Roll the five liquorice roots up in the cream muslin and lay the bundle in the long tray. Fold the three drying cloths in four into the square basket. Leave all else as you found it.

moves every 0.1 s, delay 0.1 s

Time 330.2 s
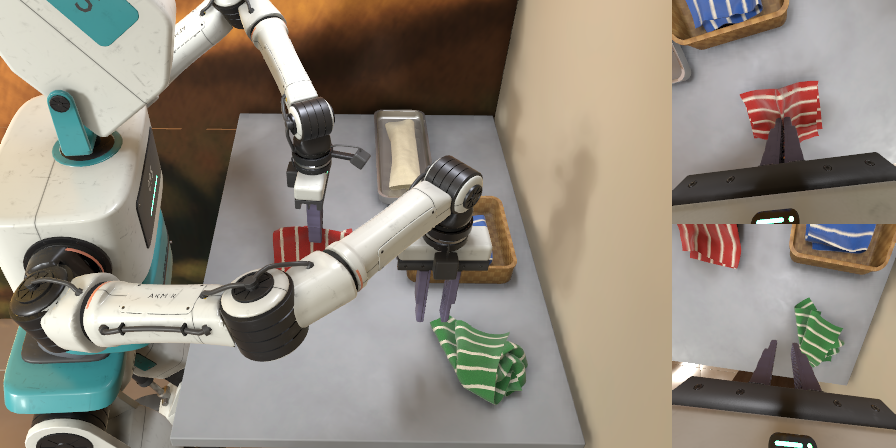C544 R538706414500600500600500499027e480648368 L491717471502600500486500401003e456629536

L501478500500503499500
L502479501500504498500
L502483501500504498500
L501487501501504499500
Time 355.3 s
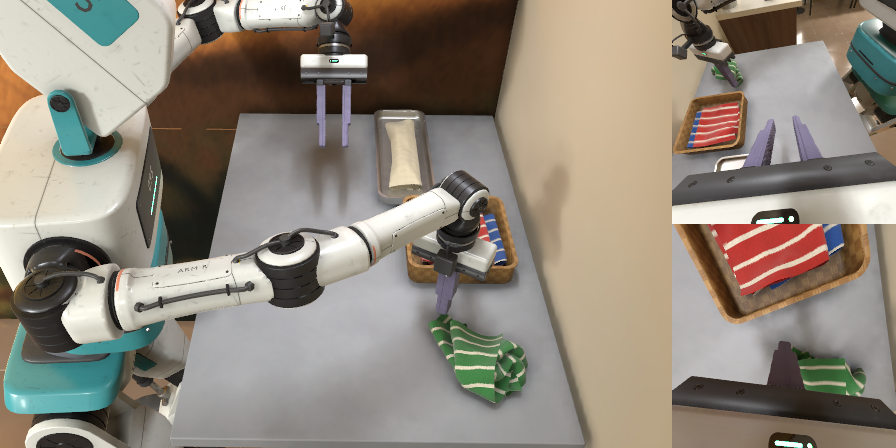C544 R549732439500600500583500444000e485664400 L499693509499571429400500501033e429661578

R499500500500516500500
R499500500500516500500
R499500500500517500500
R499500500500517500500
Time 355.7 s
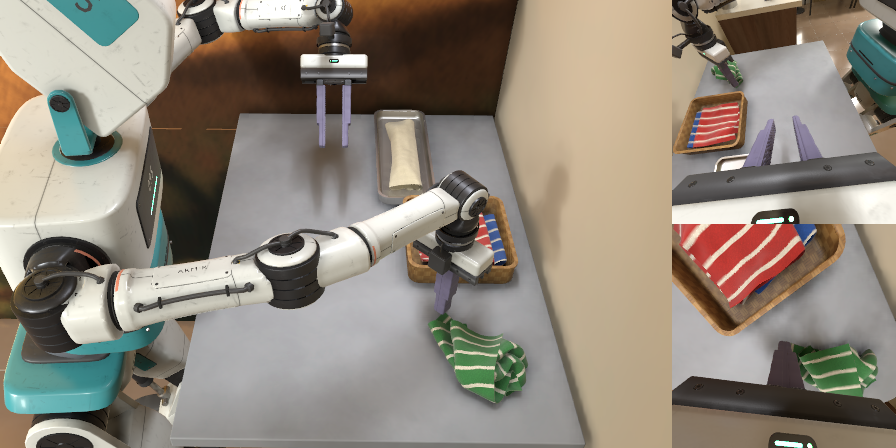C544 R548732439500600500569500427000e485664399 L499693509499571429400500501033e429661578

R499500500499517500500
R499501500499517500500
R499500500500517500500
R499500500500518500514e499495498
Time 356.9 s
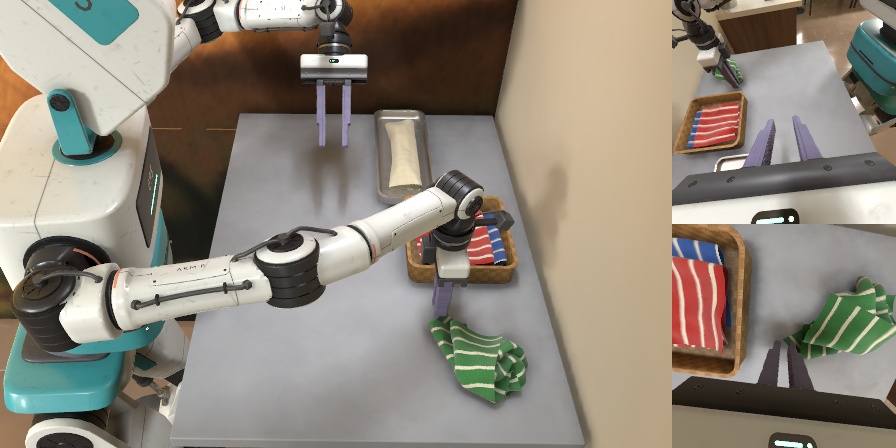C544 R547732439500600500492500400014e485661397 L499693509499571429400500501033e429661578

R499500500500516500500
R499500500500516500500
R499500500500516500500
R499500500500516500500
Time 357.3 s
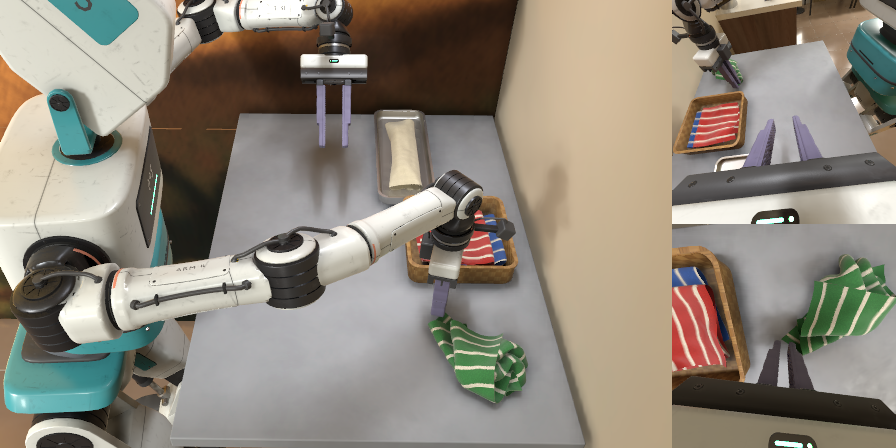C544 R547733439500600500467500406014e485661397 L499693509499571429400500501033e429661578

R500500500500515500500
R500500500500514500500
R499500500500513500500
R499500500500513500500
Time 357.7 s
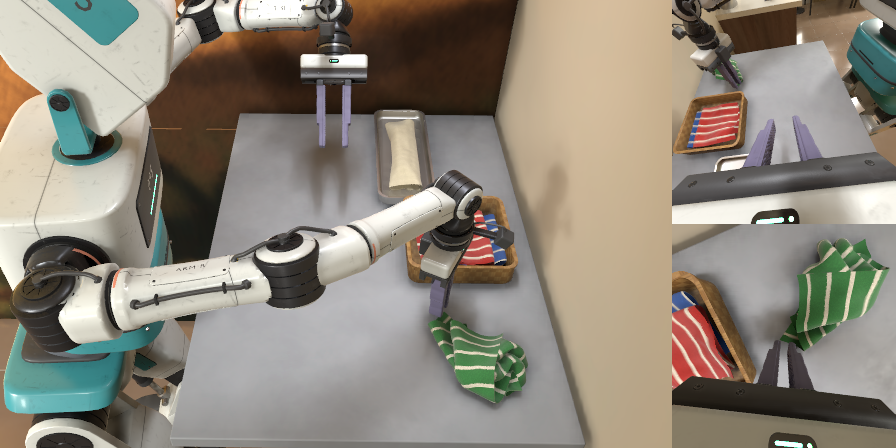C544 R547733439500600500449500414014e485661397 L499693509499571429400500501033e429661578

R499500500500513500500
R499500501500512500500
R500500500500511500500
R500500500500510500500
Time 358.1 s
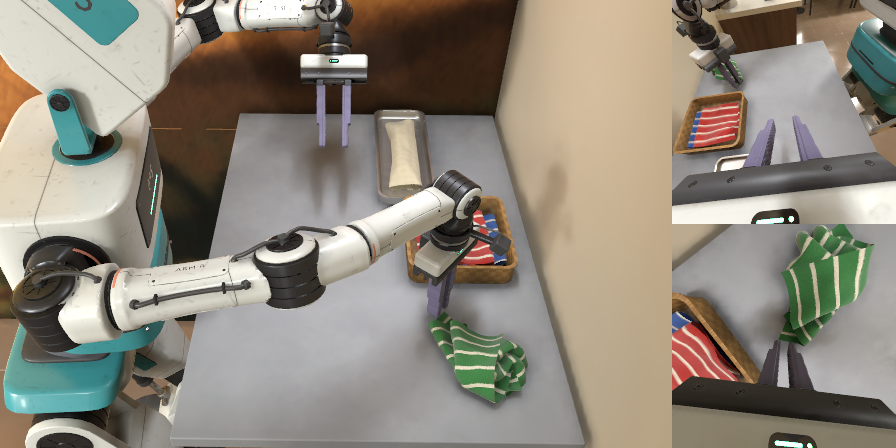C544 R546732439500600500434500425014e485660396 L499693509499571429400500501033e429661578

R500500500500510500500
R499500500500509500500
R499500500500508500500
R500500500500507500500
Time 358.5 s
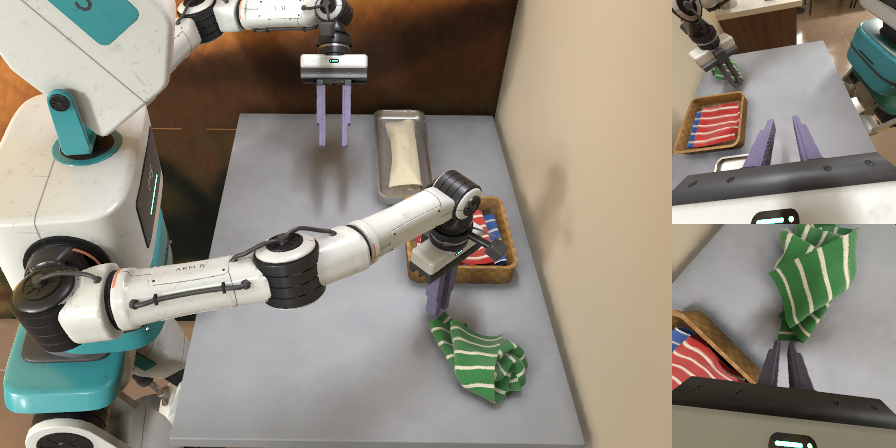C544 R546733439500600500424500435014e485660396 L499693509499571429400500501033e429661578

hold
R500500500
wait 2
R501502499500499500500
R502504498500498500500
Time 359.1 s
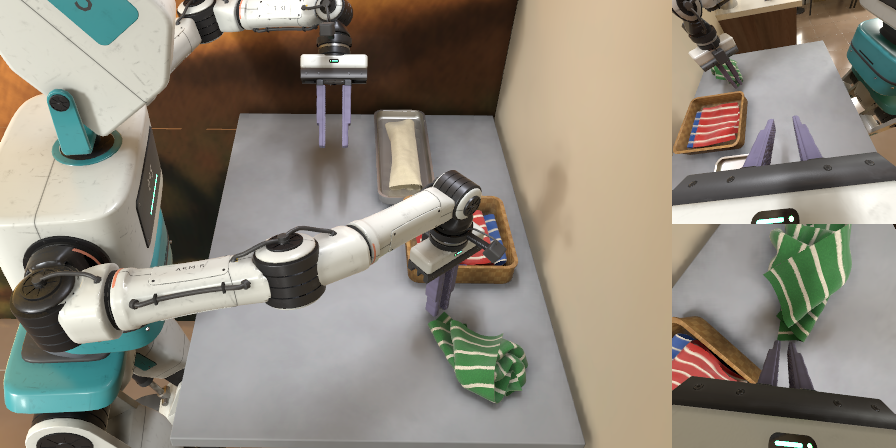C544 R546733439500600500421500439014e485660396 L499693509499571429400500501033e429661578

R503505497500497500500
R503504497500496500500
R503502497500497500500
R503501497500497500500
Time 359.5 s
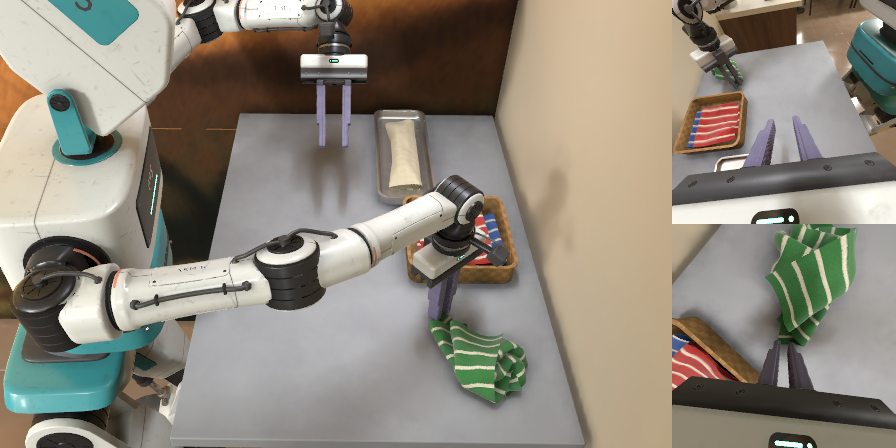C544 R547734438500600500423500436014e485662397 L499693509499571429400500501033e429661578

R502500497500497500500
R501500497500498500506
R501500497500498500500
R500500497500499500512
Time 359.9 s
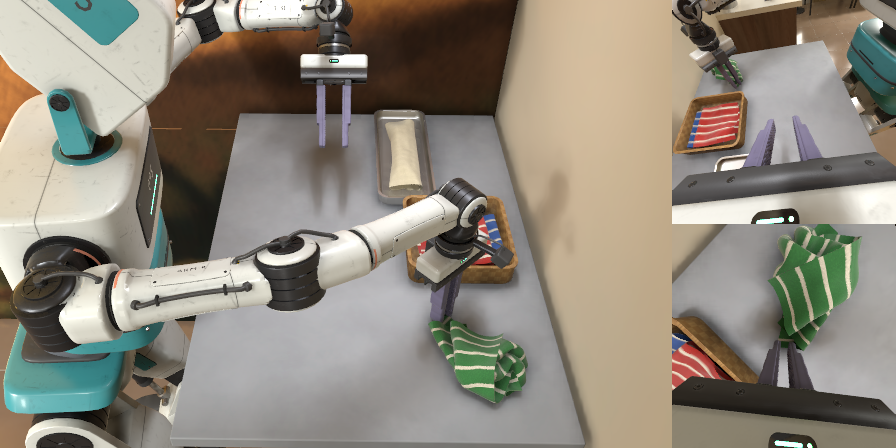C544 R548735437500600500426500433014e485662397 L499693509499571429400500501033e429661578

R500500497500499500500
R500500498
R499500498
hold
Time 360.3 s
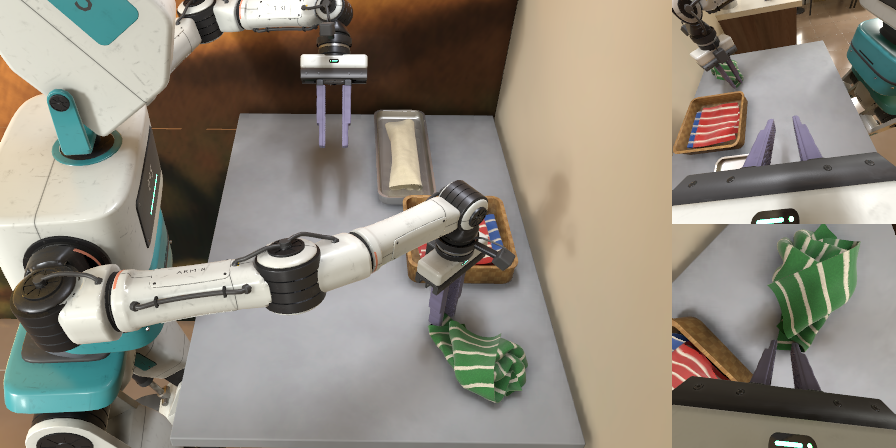C544 R548735436500600500427500431026e485662395 L499693509499571429400500501033e429661578

hold
hold
R498501498500500500497
R497501497
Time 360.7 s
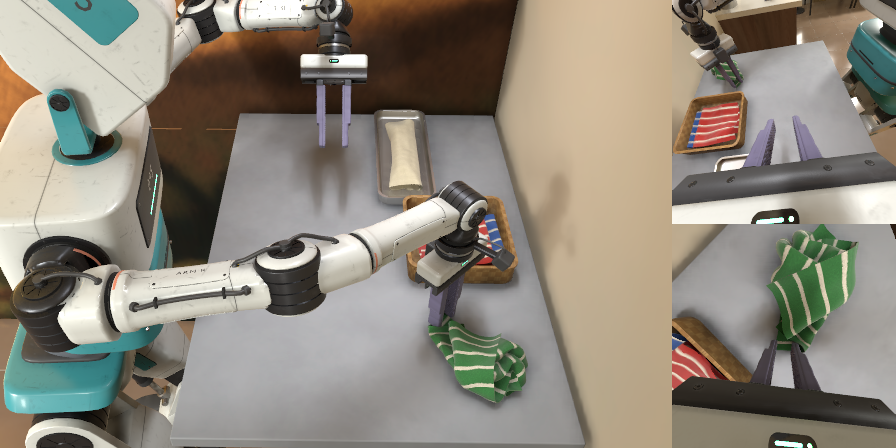C544 R548735435500600500427500431026e485661394 L499693509499571429400500501033e429661578

R498501498
R499502500
R500503500
R500503500
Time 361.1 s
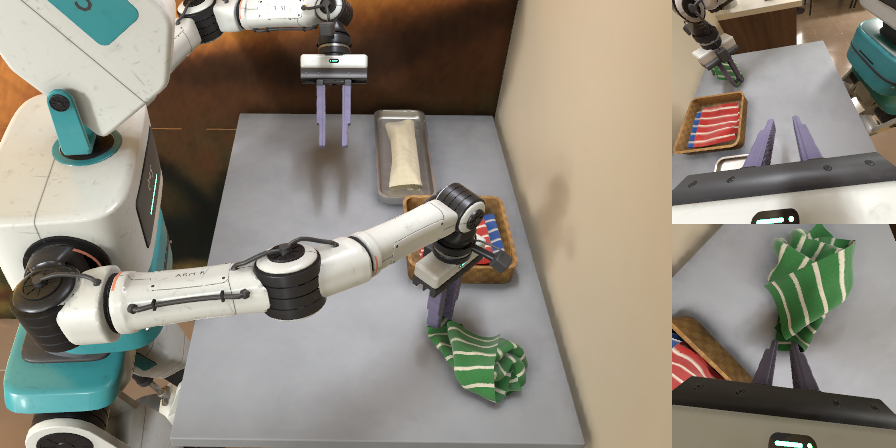C544 R547735435500600500427500431023e485661392 L499693509499571429400500501033e429661578

R500502500
R500501500500500500495
hold
hold
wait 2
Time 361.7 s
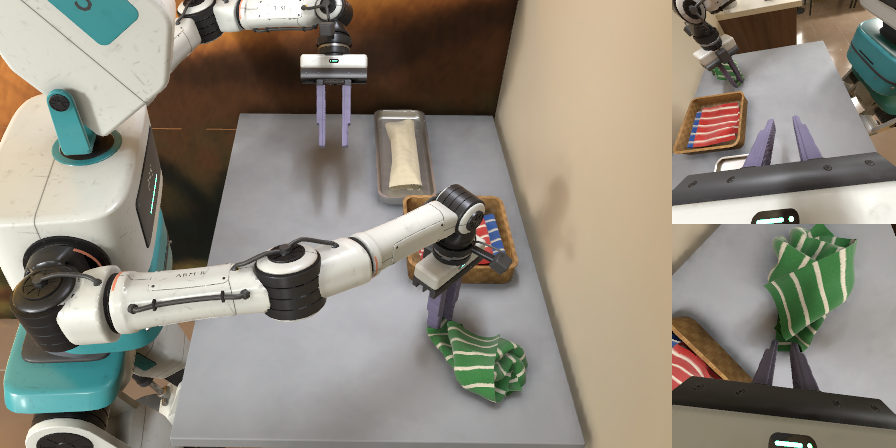C544 R547736434500600500427500431019e485662393 L499693509499571429400500501033e429661578

hold
R500501500500500500496
hold
hold
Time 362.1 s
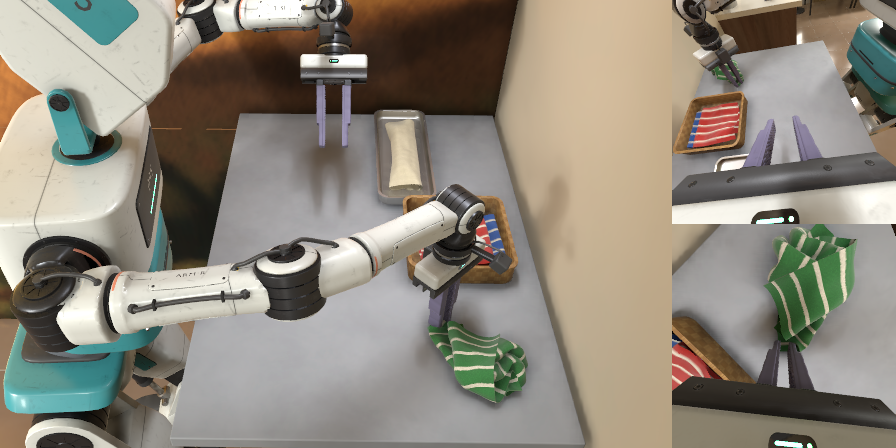C544 R547736435500600500427500431015e485662393 L499693509499571429400500501033e429661578

R500501500500500500496
hold
hold
R500501500500500500497
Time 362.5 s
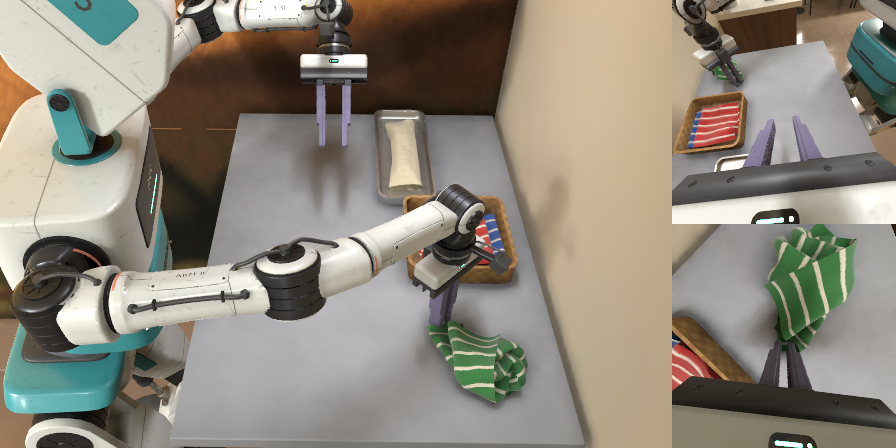C544 R547736434500600500427500432011e485662392 L499693509499571429400500501033e429661578

hold
hold
R500501500500500500495
hold
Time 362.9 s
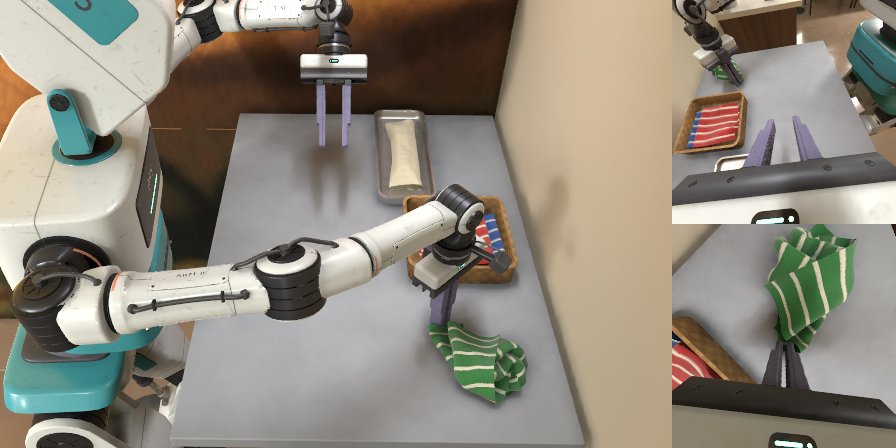C544 R547736435500600500427500432007e485661392 L499693509499571429400500501033e429661578

hold
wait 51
R500501499500499500512
hold
R500501500
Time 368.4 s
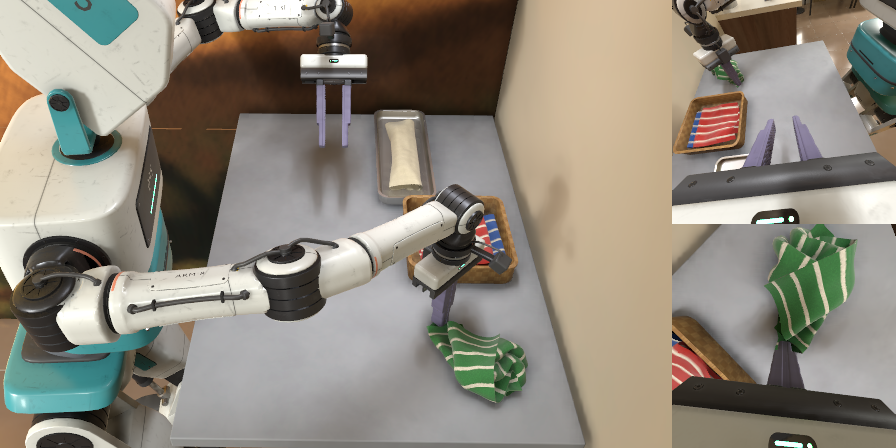C544 R547736434500600500428500431000e485661392 L499693509499571429400500501033e429661578

hold
hold
hold
R500501500500500500509
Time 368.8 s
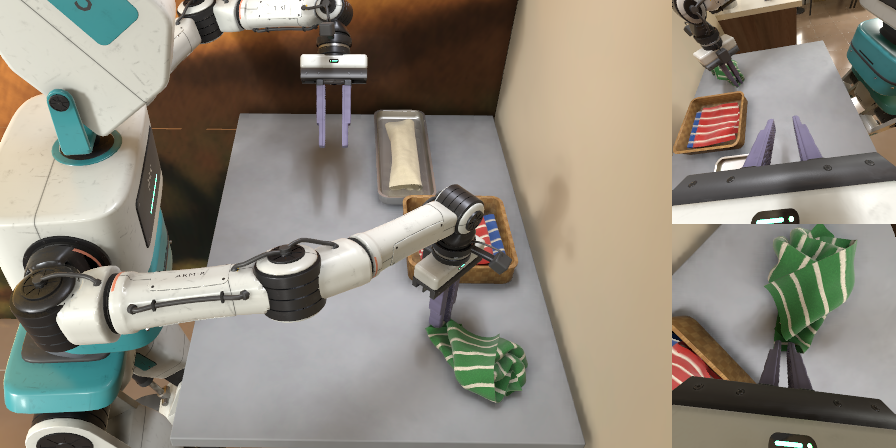C544 R547736434500600500428500431012e485661392 L499693509499571429400500501033e429661578

hold
hold
hold
R500501500499500501500
R500501500498500502500
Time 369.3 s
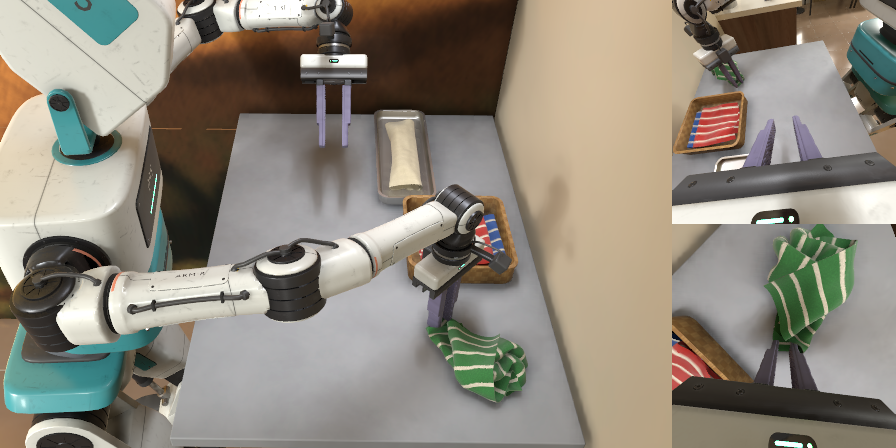C544 R547736434500600500428500431020e485661392 L499693509499571429400500501033e429661578

R500501500498500503500
R500500500497500503500
R499500500498500502506
R499501499499500501500
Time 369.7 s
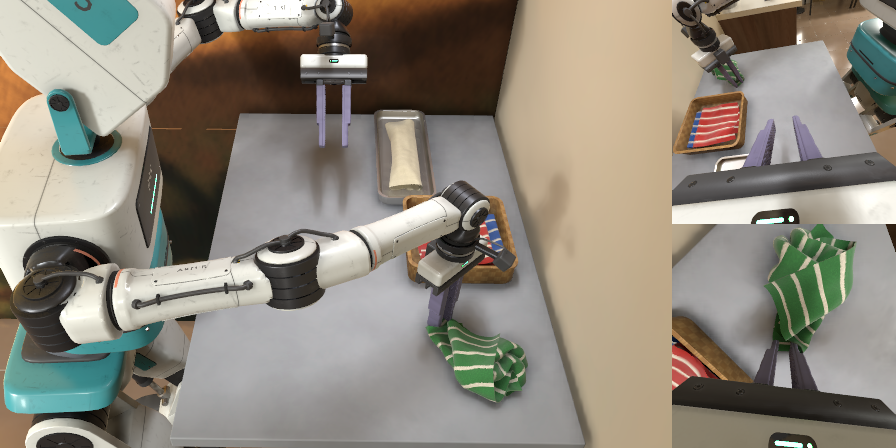C544 R547735434496600496428495431021e485663398 L499693509499571429400500501033e429661578

R498501498499500501510
R498501498
R498501498500500500500
hold
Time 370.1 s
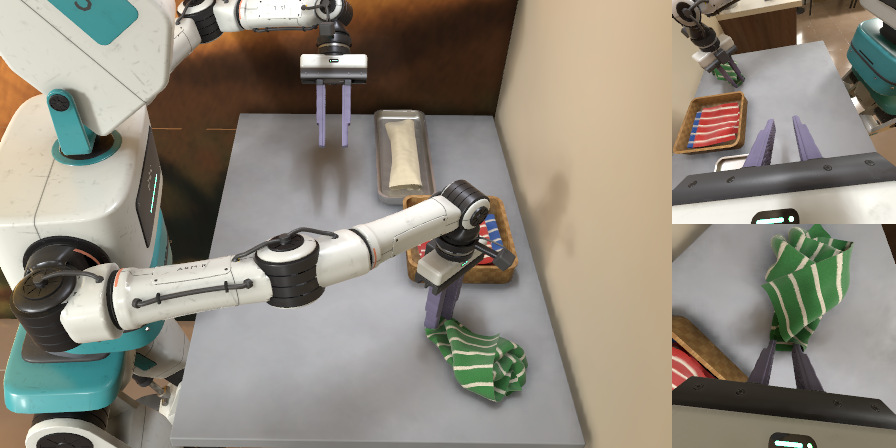C544 R546735434496600496428494431031e485663398 L499693509499571429400500501033e429661578

R500501500501500499500
R500502500502501498500
R500502500502501498500
R500502500502500498500
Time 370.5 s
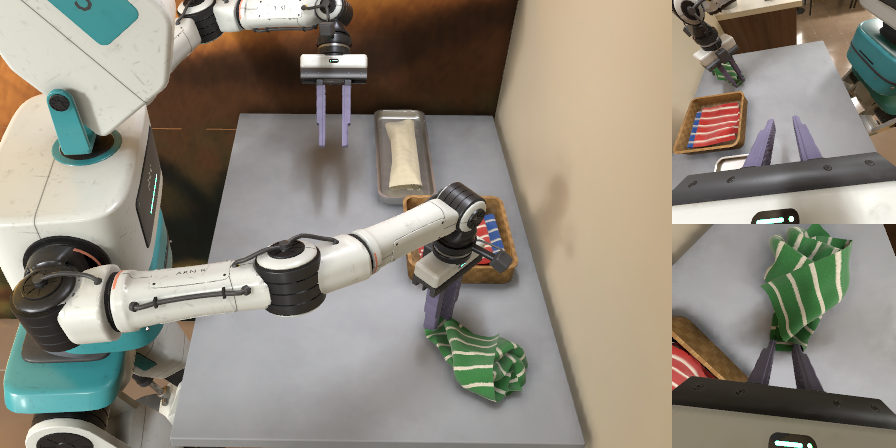C544 R546735434498600498427497431031e485662395 L499693509499571429400500501033e429661578

R500502500502500498500
hold
hold
hold
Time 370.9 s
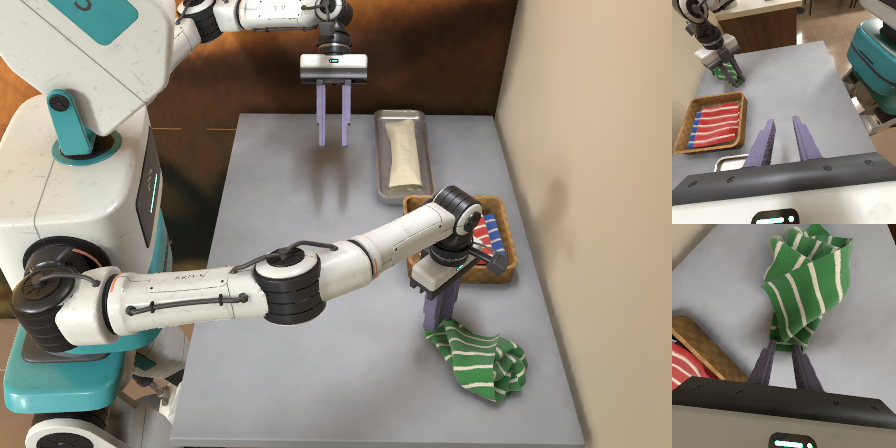C544 R546736434500600500427500431031e485661390 L499693509499571429400500501033e429661578

R500501500500500500496
hold
hold
hold
R500501500500500500496
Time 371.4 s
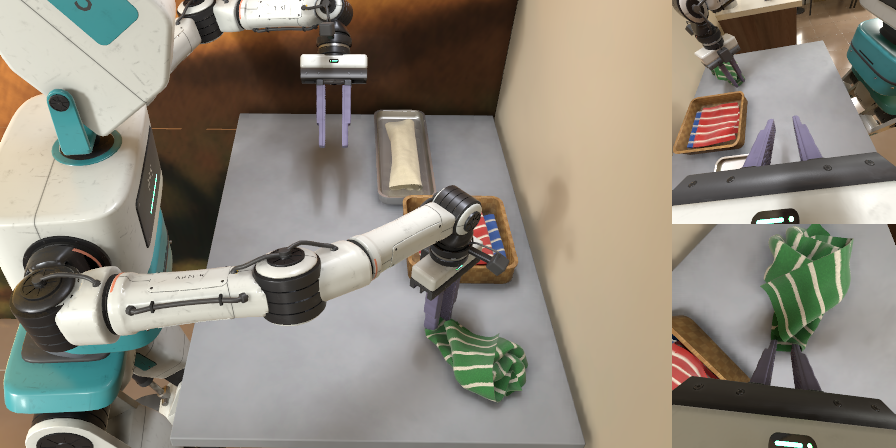C544 R546736434500600500427500431027e485661390 L499693509499571429400500501033e429661578

hold
hold
hold
R500501500500500501495
hold
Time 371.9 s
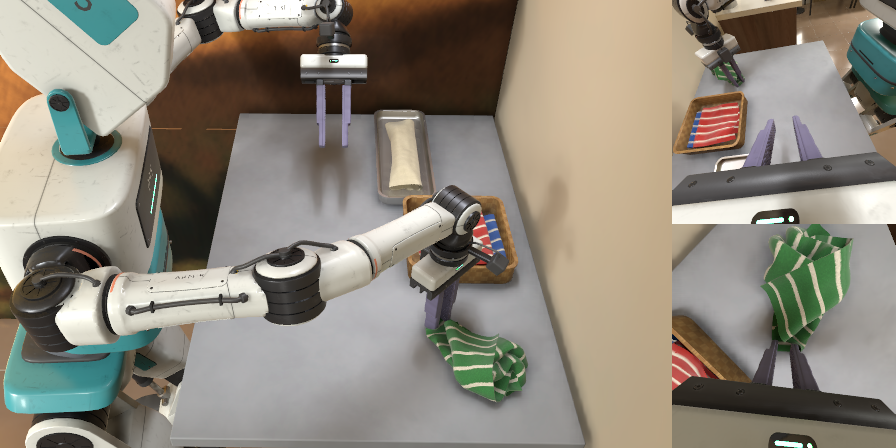C544 R546736434500600500427500431018e485661390 L499693509499571429400500501033e429661578

hold
hold
R500501500500500500496
hold
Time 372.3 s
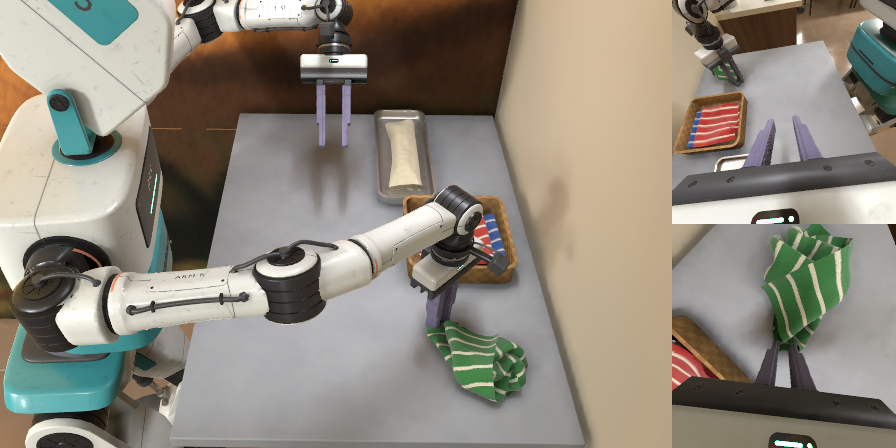C544 R546736434500600500427499431014e485661391 L499693509499571429400500501033e429661578

hold
hold
R500501500500500500496
hold
hold
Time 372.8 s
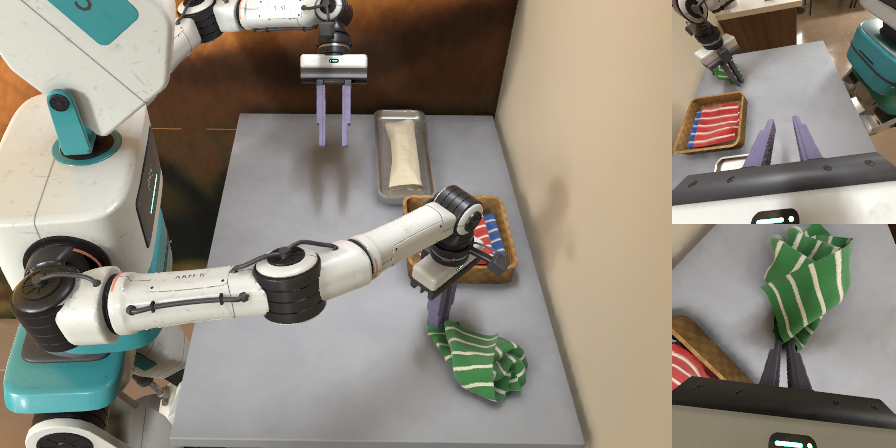C544 R546736434500600500427500431011e485661391 L499693509499571429400500501033e429661578

hold
R500501500500500500497
hold
R500501499500500500503
hold
